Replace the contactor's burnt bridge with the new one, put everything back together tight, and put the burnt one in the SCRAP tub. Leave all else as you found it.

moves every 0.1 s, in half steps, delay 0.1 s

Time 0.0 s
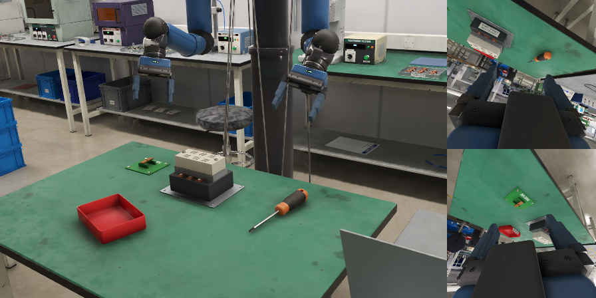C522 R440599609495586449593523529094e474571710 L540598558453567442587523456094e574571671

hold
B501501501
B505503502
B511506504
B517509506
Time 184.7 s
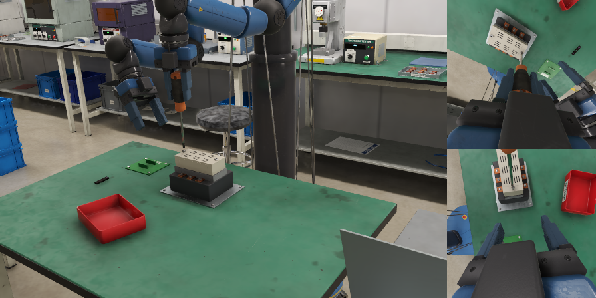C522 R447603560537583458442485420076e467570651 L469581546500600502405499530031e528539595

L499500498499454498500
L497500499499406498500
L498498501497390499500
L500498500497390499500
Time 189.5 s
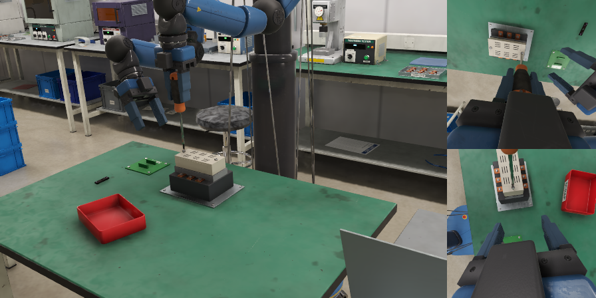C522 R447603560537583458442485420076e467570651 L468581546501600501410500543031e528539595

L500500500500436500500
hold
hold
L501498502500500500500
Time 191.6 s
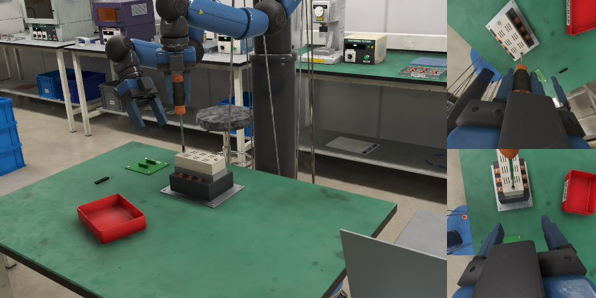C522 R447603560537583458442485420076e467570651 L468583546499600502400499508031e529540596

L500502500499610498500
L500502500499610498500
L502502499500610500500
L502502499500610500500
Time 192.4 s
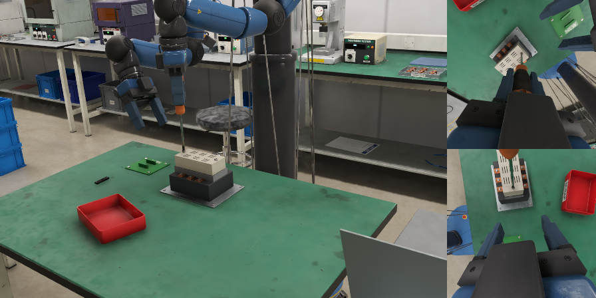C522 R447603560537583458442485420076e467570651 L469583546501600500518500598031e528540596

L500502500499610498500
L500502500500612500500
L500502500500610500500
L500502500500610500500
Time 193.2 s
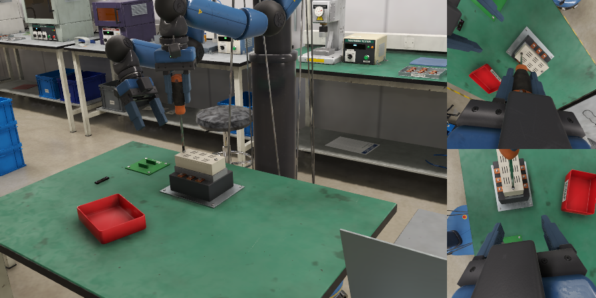C522 R447603560537583458442485420076e467570651 L468583546500600498599500483031e529540597

L500486500500488500500
L500488500500436500500
L501494502500404500500
L501498502500392500500
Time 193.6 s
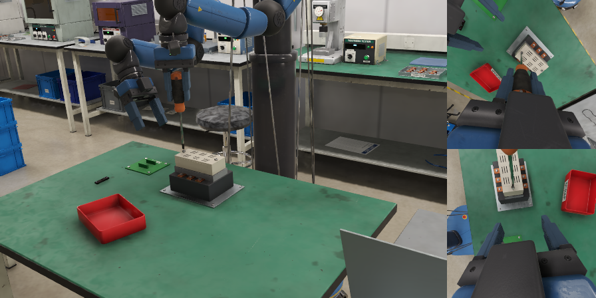C522 R447603560537583458442485420076e467570651 L468581546501600498599500513031e528540596

L501498502500392500500
L500498500500390500500
L500500500500390500500
L501500502500390500500
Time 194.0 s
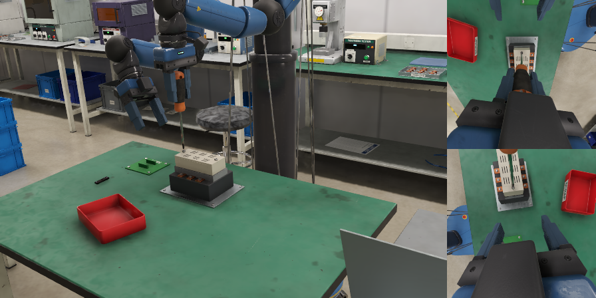C522 R447603560537583458442485420076e467570651 L468581546502600499557500582031e528539596

L501498502500390500500
L500498500501390502500
L500498500501390502500
L501498502500390500500
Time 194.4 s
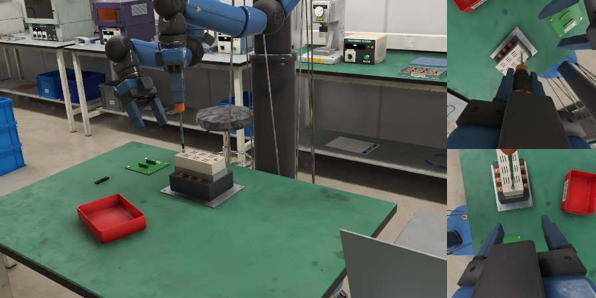C522 R447603560537583458442485420076e467570651 L468581546501600501478499597031e528539596

L501498502500390500500
L500500500500390500500
L500500500500390500500
L498498501500390500500
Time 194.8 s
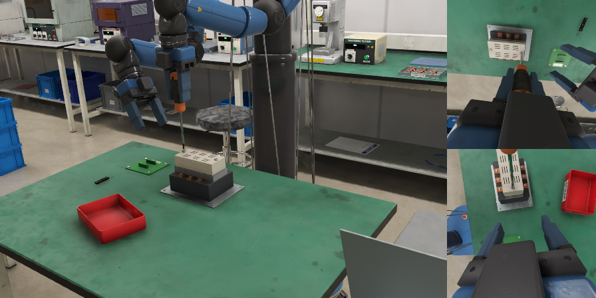C522 R447603560537583458442485420076e467570651 L468581546500600501413500549031e528539595

L500498500500398500500
L500498500500436500500
L501500502500476500500
hold
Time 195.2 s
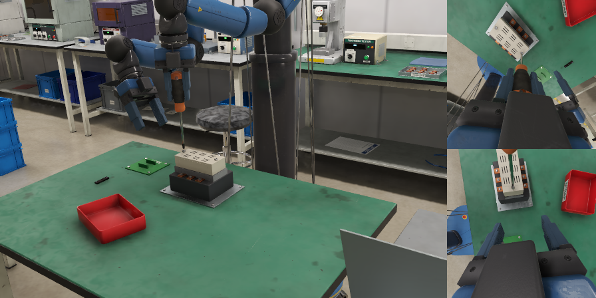C522 R447603560537583458442485420076e467570651 L468581546500600501400500501031e528539596

hold
L500498500499454503500
L500500500499408503500
L501500502500392500500
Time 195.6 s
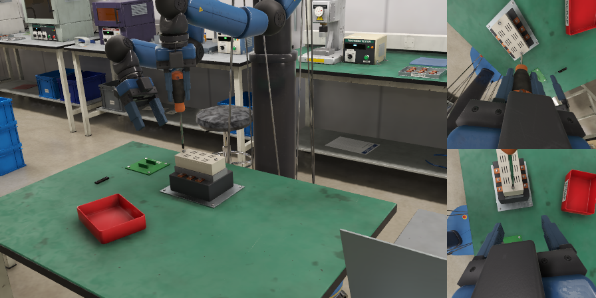C522 R447603560537583458442485420076e467570651 L468581546498600501403499477031e529540596

L501500502502390499500
L500498500500390500500
L500500500500398500500
L500506500500436500500
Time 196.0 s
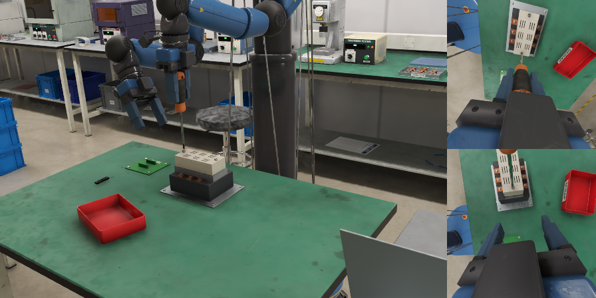C522 R447603560537583458442485420076e467570651 L468582546498600500451499413031e529540596

L500512500500486500500
L500510500500544500500
L501504502500588500500
L501502502500606500500
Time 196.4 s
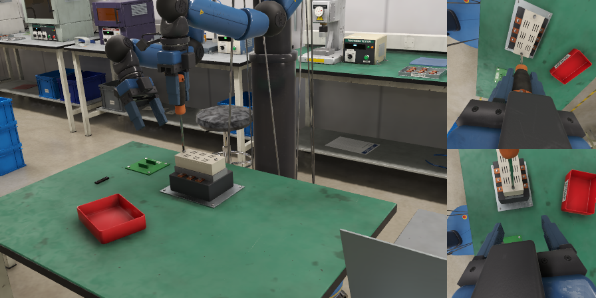C522 R447603560537583458442485420076e467570651 L468583546498600500438499421031e529541596

L500502500500612500500
L500502500500612500500
L500502500500610500500
L500502500500612500500
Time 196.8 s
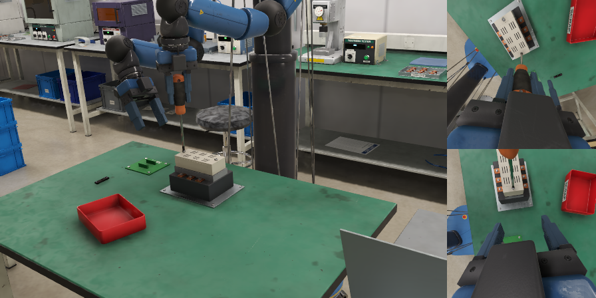C522 R447603560537583458442485420076e467570651 L468583546499600501400499493031e529540596

L500502500500612500500
L500502500500610500500
L500502500500610500500
L501502502498610501500
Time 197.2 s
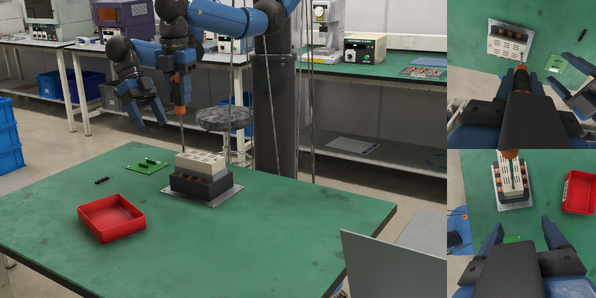C522 R447603560537583458442485420076e467570651 L468583546500600501421499562031e528540596

L501502502498610501500
L500502500500610500500
L500502500500610500500
L500502500500610500500
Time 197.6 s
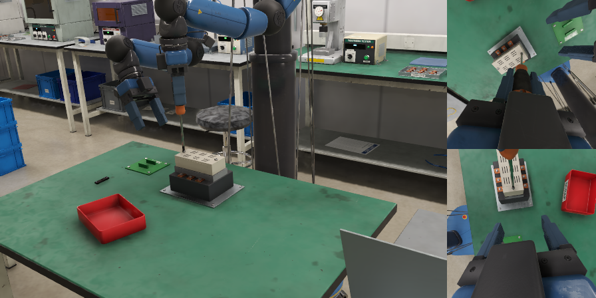C522 R447603560537583458442485420076e467570651 L469583546501600500493500600031e528540596

L500502500500612500500
L500502500500612500500
L500502500500610500500
L500502500500610500500
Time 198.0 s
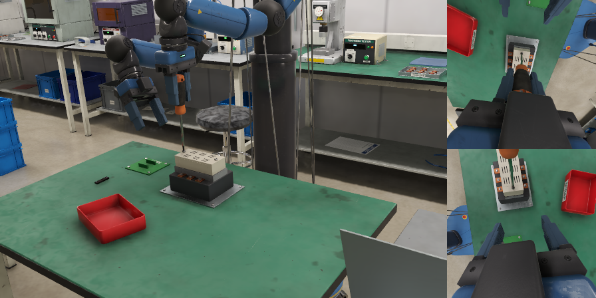C522 R447603560537583458442485420076e467570651 L468583546501600499577500564031e528540596

L500502500500610500500
L500502500500610500500
L501502502500600500500
L501494502500548500500
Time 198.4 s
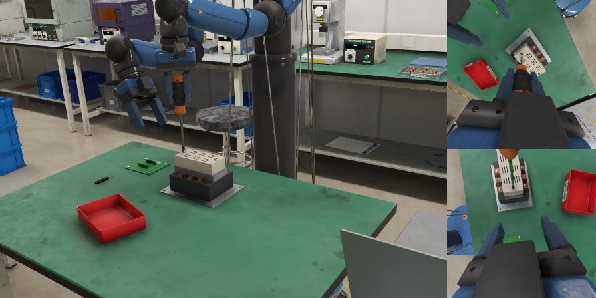C522 R447603560537583458442485420076e467570651 L468583546500600498600500497031e529540597

L501488502500486500500
L500488500502436499500
L500494500500404500500
L501498502500392500500
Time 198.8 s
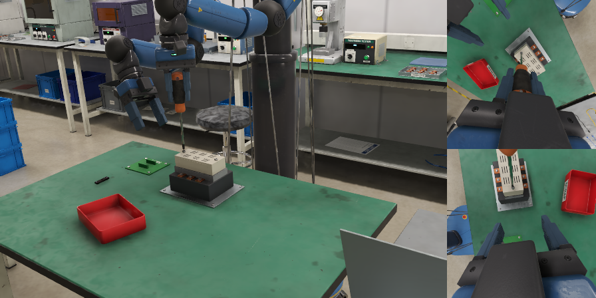C522 R447603560537583458442485420076e467570651 L468582546500600499599500517031e528540597

L501500502500390500500
L500498500501390502500
L500498500501390502500
L501498502502390499500
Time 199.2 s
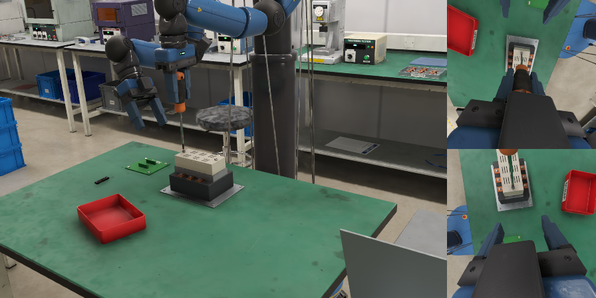C522 R447603560537583458442485420076e467570651 L468582546501600500545500590031e528540596

L501498502502390499500
L500498500500390500500
L500500500500390500500
L498500501500390500500
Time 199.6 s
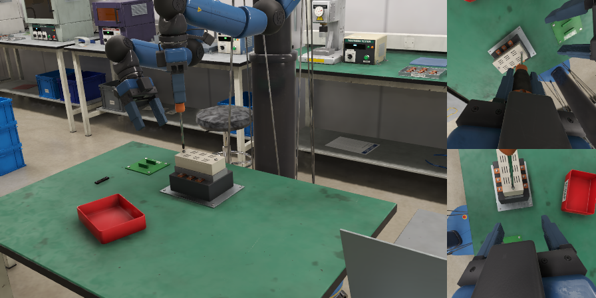C522 R447603560537583458442485420076e467570651 L468582546501600501464500593031e528539596

L500498500500390500500
L501498502501390502500
L501500502501390502500
L500500500500390500500
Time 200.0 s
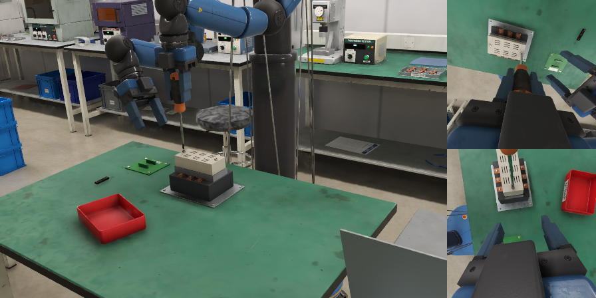C522 R447603560537583458442485420076e467570651 L468582546499600502407499536031e529540596

L500498500500398500500
L500498500500436500500
hold
L500498500500496500500
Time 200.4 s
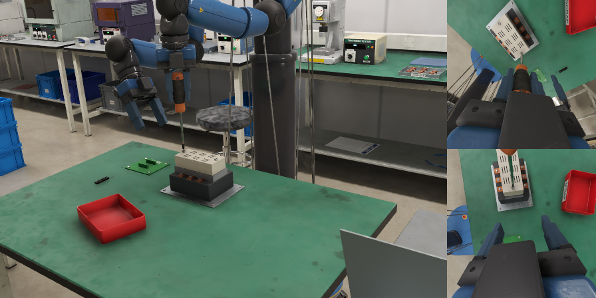C522 R447603560537583458442485420076e467570651 L468582546499600501401499487031e529540596

hold
hold
L501500502500454500500
L499500503502408499500
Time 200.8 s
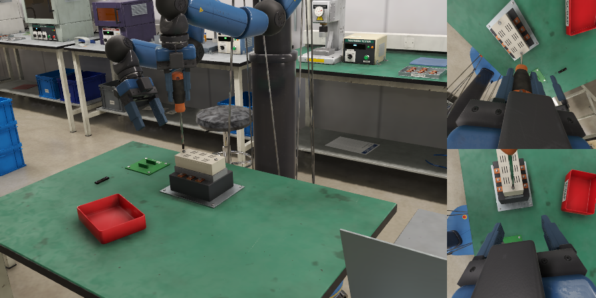C522 R447603560537583458442485420076e467570651 L468582546499600501404499473031e529540596

L498498501502392499500
L499498498500390500500
L500500500498390501500
L501500502500398500500
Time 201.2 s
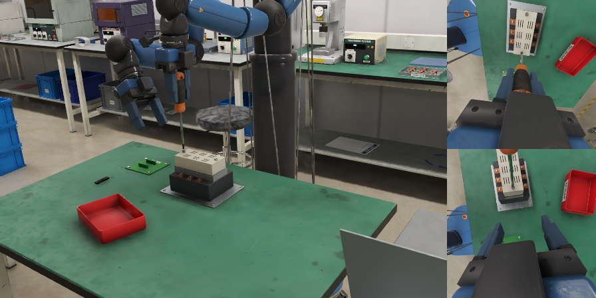C522 R447603560537583458442485420076e467570651 L468582546498600500455499411031e529540596

L500506500500436500500
L500512500500486500500
L501510502500544500500
L501502502500588500500
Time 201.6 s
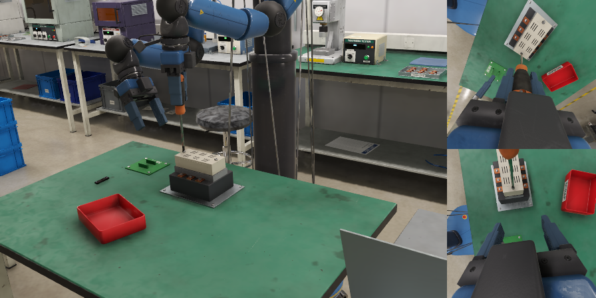C522 R447603560537583458442485420076e467570651 L468583546498600500475499403032e529541596

L501502502500606500500
L500502500500610500500
L500502500502612499500
L500502500500612500500
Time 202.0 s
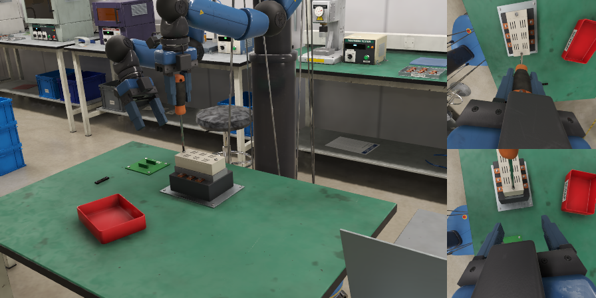C522 R447603560537583458442485420076e467570651 L468583546499600501409499460031e529540596

L501502502500610500500
L500502500500610500500
L500502500500610500500
L500502500500610500500
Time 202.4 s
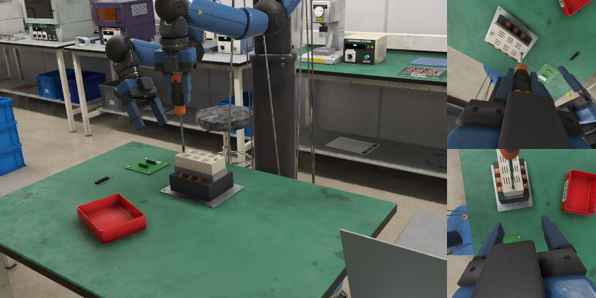C522 R447603560537583458442485420076e467570651 L468583546500600501409500541031e528540596

L500502500500610500500
L500502500500610500500
L500502500500610500500
L500502500500610500500
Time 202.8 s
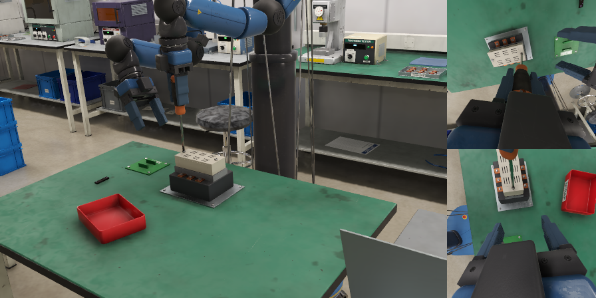C522 R447603560537583458442485420076e467570651 L468583546501600501459500591031e528539596

L500502500500610500500
L500502500500610500500
L500502500500610500500
L500502500500612500500
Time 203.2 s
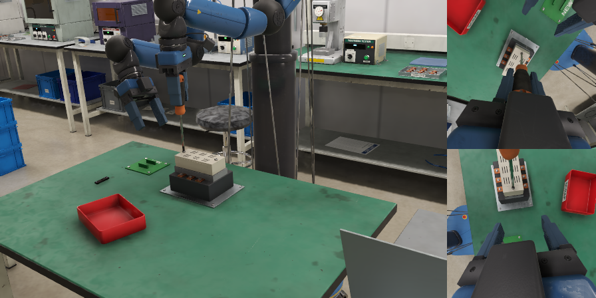C522 R447603560537583458442485420076e467570651 L468583546502600499549500587031e528540596

L500502500500612500500
L500502500500610500500
L501502502500610500500
L501500502500600500500
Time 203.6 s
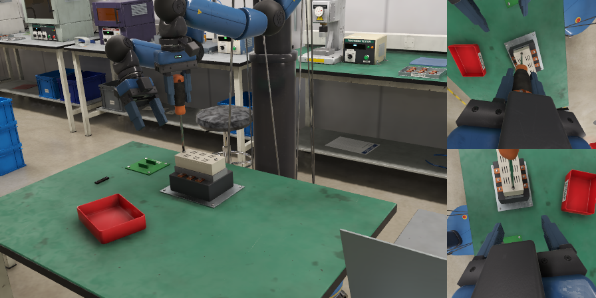C522 R447603560537583458442485420076e467570651 L468583546501600498595500531031e528540596

L500494500502548499500
L500488500502486499500
L501488502500436500500
L501494502500404500500
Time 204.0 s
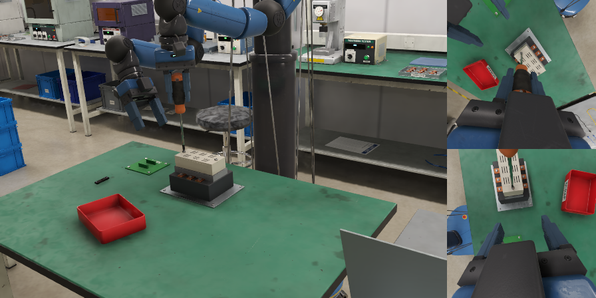C522 R447603560537583458442485420076e467570651 L468582546501600499598500522031e528540596

L501498502500392500500
L500498500500390500500
L500498500500390500500
L500498500500390500500
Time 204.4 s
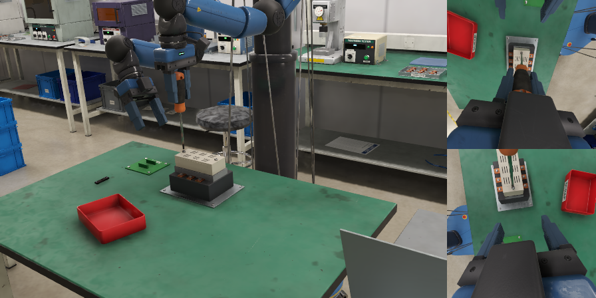C522 R447603560537583458442485420076e467570651 L468582546501600500550500586031e528539596

L501500502500390500500
L501500502500390500500
L501498502500390500500
L500498500500390500500
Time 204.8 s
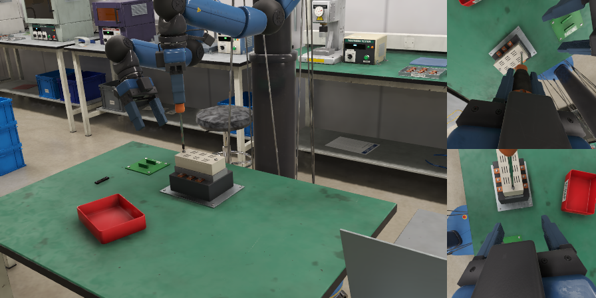C522 R447603560537583458442485420076e467570651 L468582546501600501470500595031e528539596

L500498500500390500500
L498500501500390500500
L498500501501390502500
L501498502501390502500
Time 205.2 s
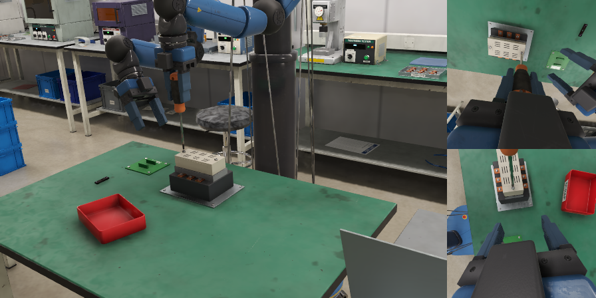C522 R447603560537583458442485420076e467570651 L468582546500600502409499542031e528539596

L501498502500390500500
L500500500500398500500
L500500500500436500500
L500498500500476500500
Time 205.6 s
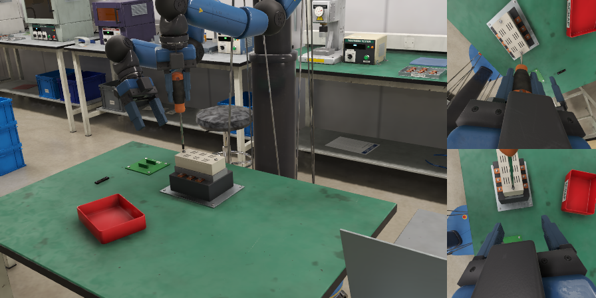C522 R447603560537583458442485420076e467570651 L468582546499600501403499477031e529540596

hold
hold
L500498500500454500500
L500498500500408500500
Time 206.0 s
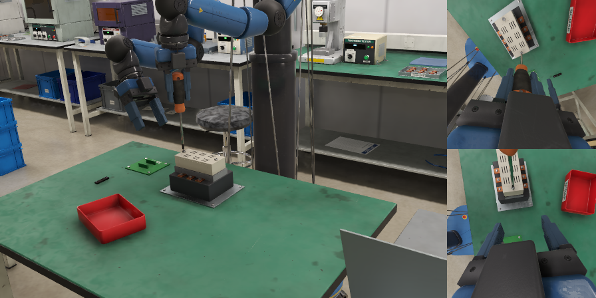C522 R447603560537583458442485420076e467570651 L468582546499600501409499459031e529540596

L502498499500392500500
L502498499500390500500
L500500500500390500500
L500502500500398500500
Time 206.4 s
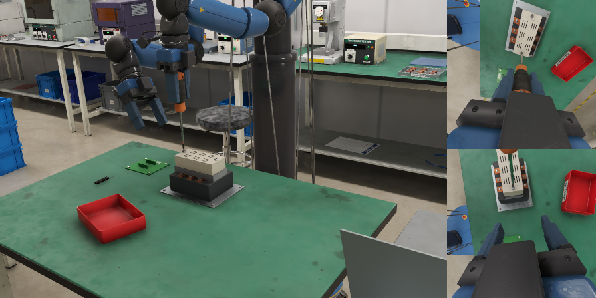C522 R447603560537583458442485420076e467570651 L468582546498600500468499405031e529540596

L500506500500436500500
L501512502500486500500
L501508502500544500500
L500502500500588500500
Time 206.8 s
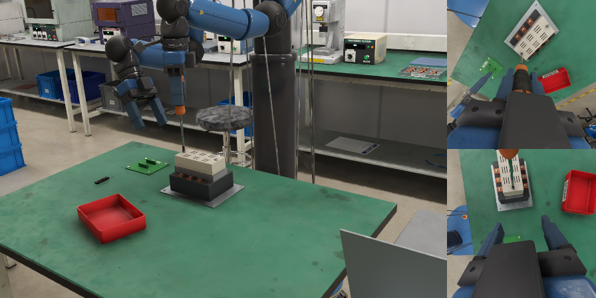C522 R447603560537583458442485420076e467570651 L468583546498600500481499402032e529541596

L500502500500606500500
L501502502500610500500
L501502502500610500500
L500502500500610500500
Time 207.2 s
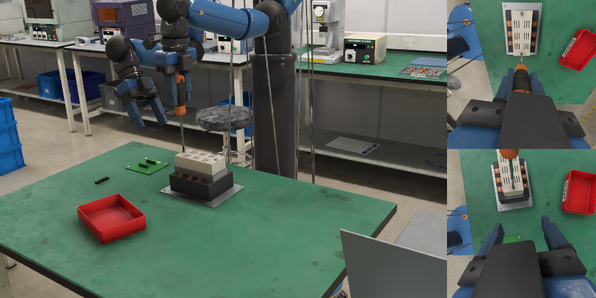C522 R447603560537583458442485420076e467570651 L468583546498600501415499447031e529540596

L500502500500610500500
L500502500500610500500
L500502500500610500500
L500502500500610500500
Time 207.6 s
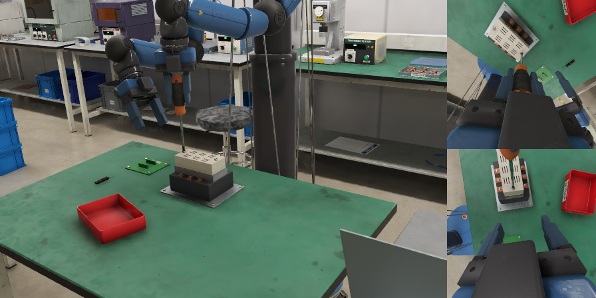C522 R447603560537583458442485420076e467570651 L468583546500600502404499527031e528540596

L501502502500610500500
L501502502500610500500
L500502500500610500500
L500502500502610499500
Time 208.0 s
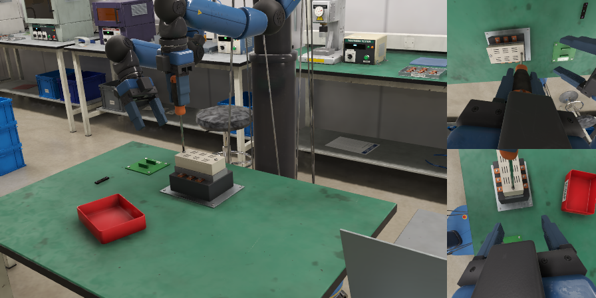C522 R447603560537583458442485420076e467570651 L468583546501600501446500584031e528539596

L500502500500610500500
L500502500500610500500
L500502500500610500500
L500502500500612500500
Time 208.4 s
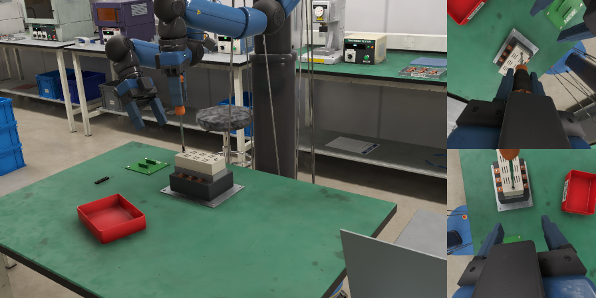C522 R447603560537583458442485420076e467570651 L468584546502600500536500593031e528539596

L500502500500610500500
L500502500500610500500
L500502500500610500500
L500500500500600500500
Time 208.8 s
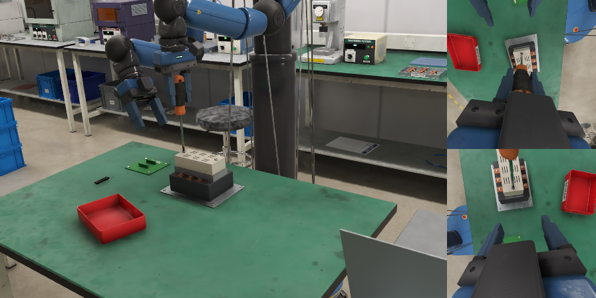C522 R447603560537583458442485420076e467570651 L468584546501600499593499536031e528540596

L500494500500548500500
L501488502500488500500
L501488502500436500500
L500492500500404500500
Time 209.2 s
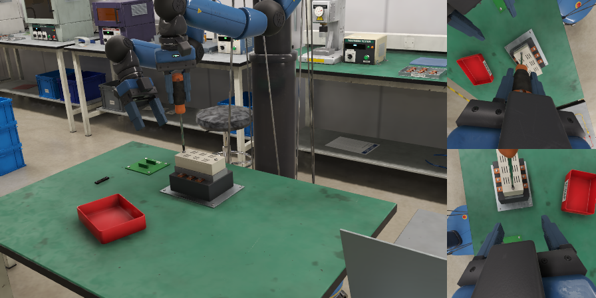C522 R447603560537583458442485420076e467570651 L468582546501600498596499527031e528540597

L500496500500392500500
L501498502500390500500
L501500502500390500500
L500500500500390500500
